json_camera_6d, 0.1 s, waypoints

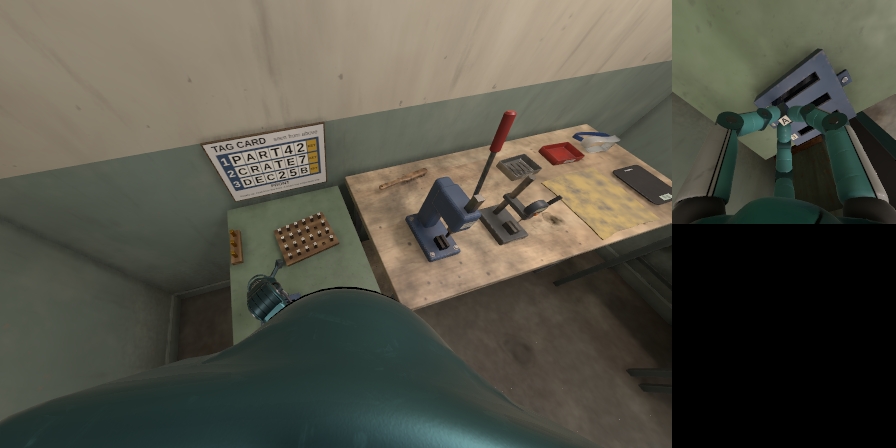R -204 256 732, 0 54 84, 63 65 -42, 11, tips 0 -14 152, 12 7 152, -12 7 152. Base. Camera 844, 0 -54 -84
{"arm": {"position": [-0.204, 0.256, 0.732], "rotation": [0.775, -0.530, 0.346, 0.632, 0.653, -0.417], "gripper": 0.011, "thumb": [0.000, -0.014, 0.152], "index": [0.012, 0.007, 0.152], "middle": [-0.012, 0.007, 0.152]}, "base": [0.000, 0.000, 0.000]}

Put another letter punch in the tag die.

{"arm": {"position": [-0.202, 0.259, 0.736], "rotation": [0.779, -0.516, 0.357, 0.626, 0.671, -0.396], "gripper": 0.000, "thumb": [0.000, -0.010, 0.150], "index": [0.007, 0.004, 0.150], "middle": [-0.004, 0.002, 0.148]}, "base": [0.000, 0.000, 0.000]}
